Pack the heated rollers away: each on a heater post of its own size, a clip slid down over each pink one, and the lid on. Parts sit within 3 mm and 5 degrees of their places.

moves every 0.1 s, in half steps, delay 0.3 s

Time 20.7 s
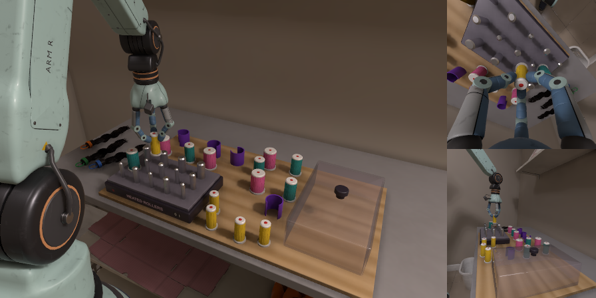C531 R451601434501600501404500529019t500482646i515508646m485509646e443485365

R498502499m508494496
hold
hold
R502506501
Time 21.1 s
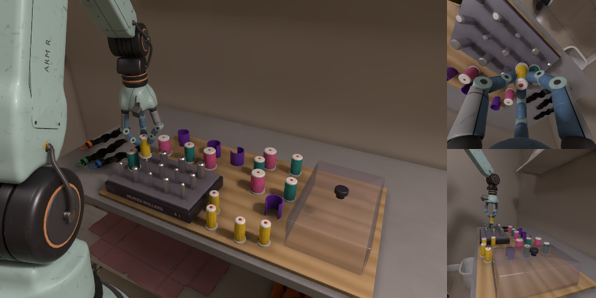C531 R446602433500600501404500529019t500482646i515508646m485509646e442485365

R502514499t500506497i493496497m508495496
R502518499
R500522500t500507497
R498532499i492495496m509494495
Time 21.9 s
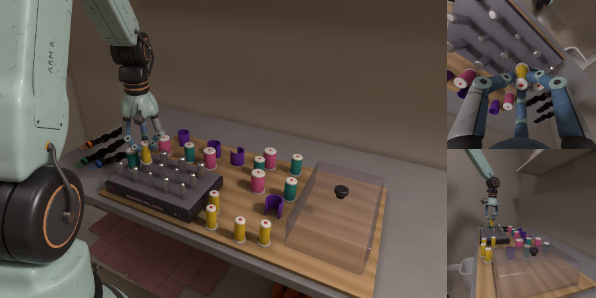C531 R446608433500600501404500529019t500482646i515508646m485509646e442487369

R501516498t500498500i501501500m499501500
Rt500496500i503502500m497502500
R500500500i503501500
hold
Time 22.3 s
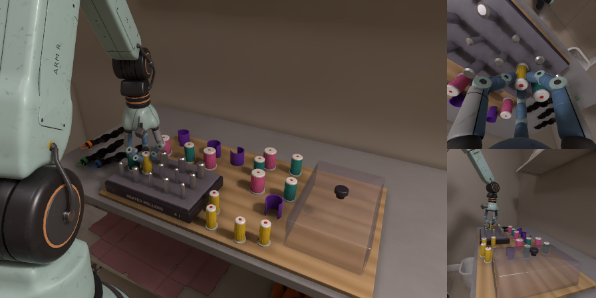C531 R446616433500600501404500529019t500482646i515509646m485509646e443490374

Ri502501500m498501500
hold
Rt500499500
R500496500t500499501
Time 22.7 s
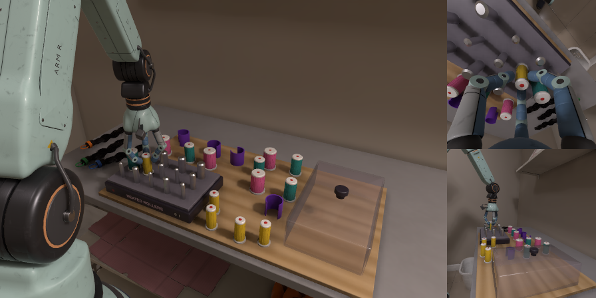C531 R446616433500600501404500529027t500478646i519511646m481511646e443490374

R502476501
R505458506t500497500i502502500m498501500
R518462524t500498500
R533478543t500496500i504502501m496502501
R552502568m497502500
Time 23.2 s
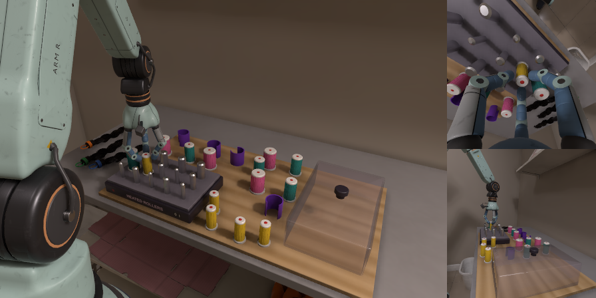C531 R446613433500600501404500529029t500477647i519511646m481511646e443489373

R567520589t500496500i504502500m496502500
R572530595t500497500
R572532593
R559530574i501501500
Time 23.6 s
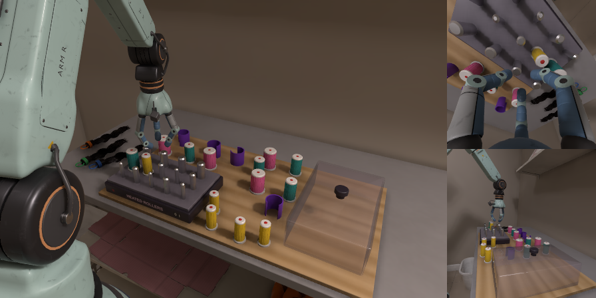C531 R455610445500600501404500529037t500473647i523513647m477513647e445491376

R544526555
R524518532
R513514519
hold
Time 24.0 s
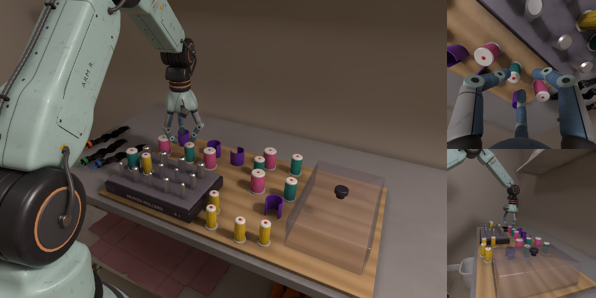C531 R469616463499600500404499529042t500471647i525515646m475514646e452505391

hold
R500500500
hold
R500502500
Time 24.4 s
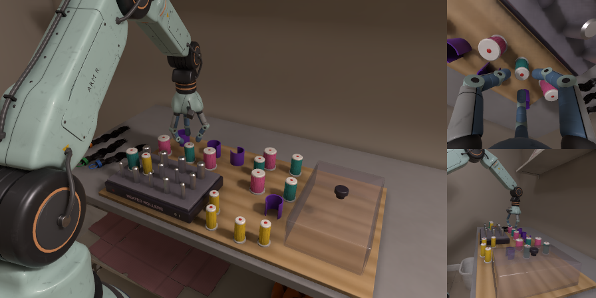C531 R471619466500600501404500529042t500471647i525515646m475514646e454510395

R498510499
R498522501t500501500
R499532502t500505499i495497499m505497499
R500534500t500504500i497498500m503498500
R500526500t500503499i496497499m505497499
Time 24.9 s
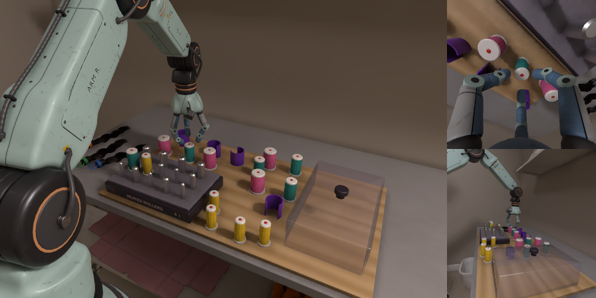C531 R471620466500600501404500529042t500471647i525515646m475514646e454510395

R500512500t500503501i498498501m503499501
R500506500t500504501i497498501m503498501
Ri497499501
R500502500t500504498i495497498m505497498
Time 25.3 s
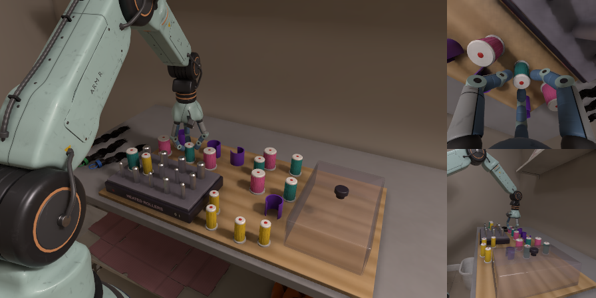C531 R471626467500600501404500529034t500475646i522513646m478512646e455513397

Rt500508496i489494495m511494495
Rt500506497i492495496m509495496
Ri493496497m507496497
R500496500t500506498i491495496m508495496
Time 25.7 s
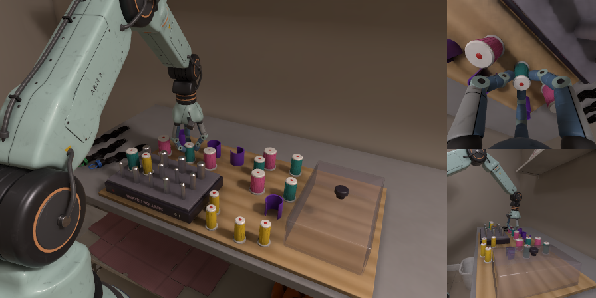C531 R471627467500600501404500529028t500478647i520511647m481511647e455514398

R501480498m509495496
R499460498
R495434488
R490416476
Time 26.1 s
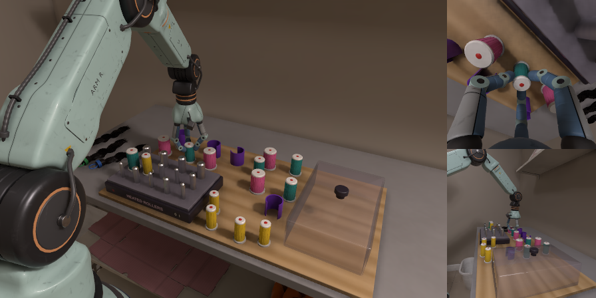C531 R471627467500600501404500529026t500479646i519510646m482510646e455514398

R484418456
R477430437t500507497i490494495
R469450415i491495496
R465472402i490495496
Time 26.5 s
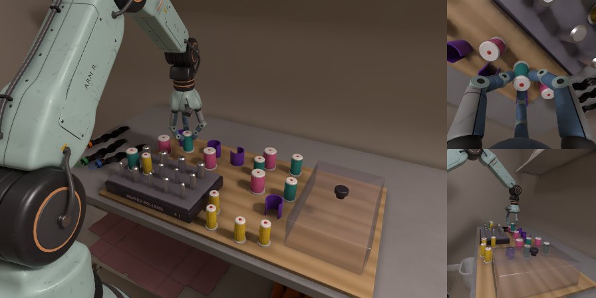C531 R470613464500600501404500529026t500479646i519510646m482510646e453506391

R464484399t500508497i489494495m511494495
R465492408t500509496i488493494m512493494
R471498429
R480502448
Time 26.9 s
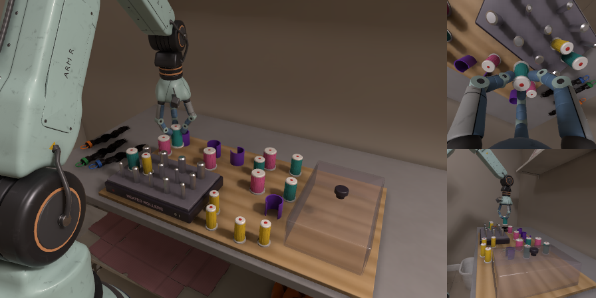C531 R464602446500600502404500529026t500479646i519510646m482510646e448491375

R489504467i487493494m513493494
R493506483t500506498i491495496m509495496
R496504493
hold
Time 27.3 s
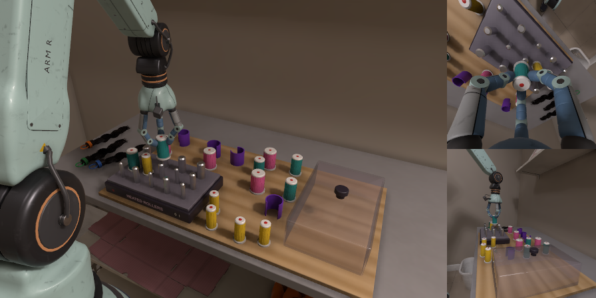C531 R458601430500600502404500529025t500479646i519510646m482510646e445484363

hold
R500506500
R498514499
R498518501i492496497m508496497
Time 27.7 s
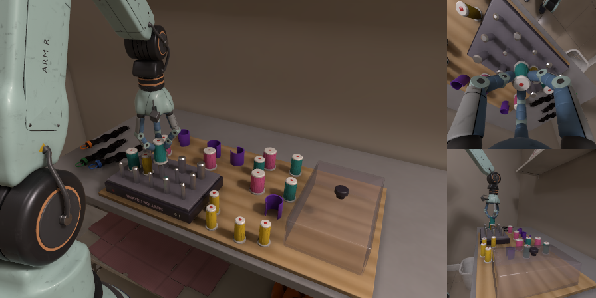C531 R457602427500600501404500529026t500479646i519510646m482510646e445484362

R499522502
R500532500t500506498
R501540498
R501542498t500505498
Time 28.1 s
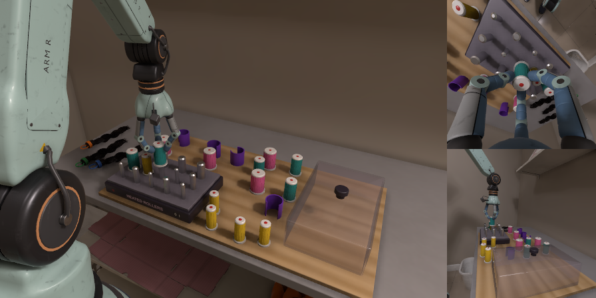C531 R456605427500600501404500529026t500479646i519510646m482510646e445484363

R500538500t500504499i494497498m506497498
R500528500t500501499i498499499m502499499
R500516500t500499500i501501500m499501500
Rt500497500i503502500m497502500
